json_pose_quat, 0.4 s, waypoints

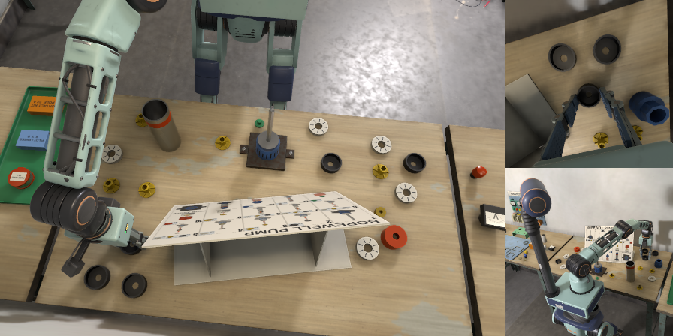R 680 -192 30, 0 0 -100, 0 -100 0, 50. Base. Camera 799 93 784, -40 -3 -92, -10 99 1
{"arm": {"position": [0.680, -0.192, 0.030], "rotation": [0.000, -1.000, 0.001, 0.002], "gripper": 0.050}, "base": [0.000, 0.000, 0.000]}

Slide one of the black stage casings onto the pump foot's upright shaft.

{"arm": {"position": [0.676, -0.188, 0.189], "gripper": 0.046}}
